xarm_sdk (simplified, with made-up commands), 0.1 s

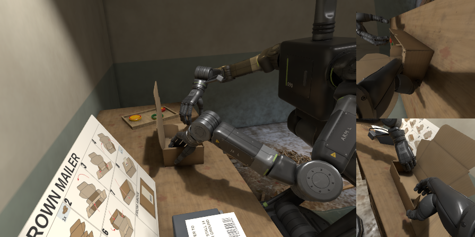R 453 -121 891, -4 20 -98, 77 63 10, 60, tips 15 9 125, 21 84 125, 4 85 125, -13 85 122, -27 87 109. L 560 78 828, 62 -1 -78, 19 97 13, 3, tips 19 -44 122, 20 -62 124, 4 -60 124, -12 -58 120, -27 -61 109. Base. Camera 595 757 1277, -7 -92 -39, -99 10 -6
right.set_servo_cartesian([453.3, -120.7, 890.5, 174.3, -10.2, 130.0])
right.set_gripper_position(533)
right.move_thumb(15.2, 9.1, 124.6)
right.move_index(20.9, 84.0, 125.4)
right.move_middle(4.1, 84.7, 125.4)
right.move_ring(-12.7, 84.7, 121.9)
right.move_little(-27.4, 86.9, 109.1)
left.set_servo_cartesian([559.6, 78.2, 828.0, 170.3, 37.5, 163.0])
left.set_gripper_position(23)
left.move_thumb(18.5, -43.7, 121.9)
left.move_index(19.6, -62.3, 123.7)
left.move_middle(4.0, -60.2, 124.3)
left.move_ring(-12.2, -57.6, 120.4)
left.move_little(-26.9, -60.7, 109.0)
base.move(0.0, 0.0, 0.0)

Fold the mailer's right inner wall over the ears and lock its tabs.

right.set_servo_cartesian([463.0, -166.5, 912.2, 176.2, -10.8, 129.3])
right.set_gripper_position(532)
right.move_thumb(15.2, 8.7, 124.2)
right.move_index(20.9, 83.8, 125.4)
right.move_middle(4.1, 84.0, 125.1)
right.move_ring(-12.8, 84.6, 121.9)
right.move_little(-27.8, 86.6, 109.5)
left.set_servo_cartesian([559.5, 78.1, 820.0, 169.9, 36.8, 162.6])
left.set_gripper_position(0)
left.move_thumb(18.4, -69.4, 107.8)
left.move_index(20.3, -46.3, 117.7)
left.move_middle(4.4, -55.0, 122.6)
left.move_ring(-12.1, -56.2, 119.9)
left.move_little(-27.4, -60.6, 108.6)
